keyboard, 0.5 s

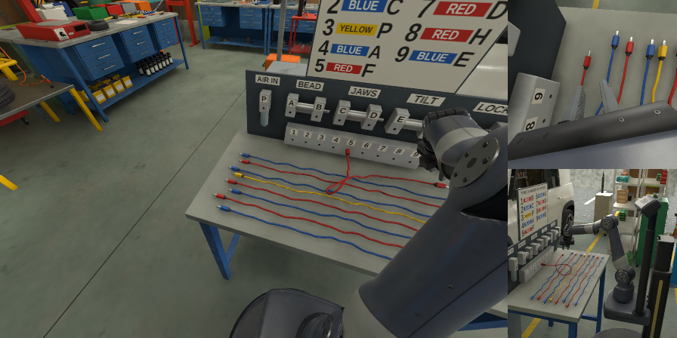R 569 432 394, 57 82 9, 16 -1 -99, 27. Base. Camera 531, 0 73 69, 100 0 0

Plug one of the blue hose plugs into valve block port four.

> d78 f10 s36 e20
